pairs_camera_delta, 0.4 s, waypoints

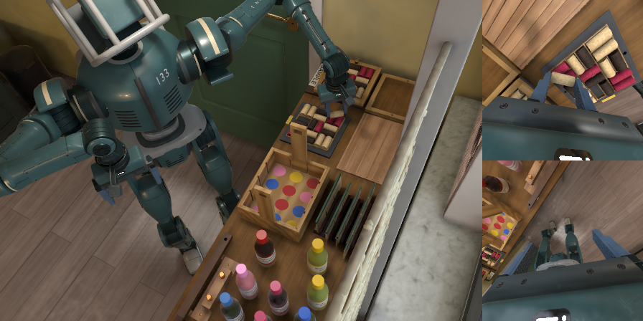R -257 68 1051, 13 55 82, -90 42 -13, 110. L 316 -164 1446, 18 55 81, -98 20 8, 44. Base. Camera 1221, -13 -55 -82

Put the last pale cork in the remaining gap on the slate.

R: position x=+0 y=+0 z=+0 rotation rx=+0.0 ry=+0.0 rz=+0.0 | L: position x=-70 y=-8 z=+16 rotation rx=+3.5 ry=+12.9 rz=+17.0 grip=-6 | base forward=+0 left=+0 turn_left=+0.0
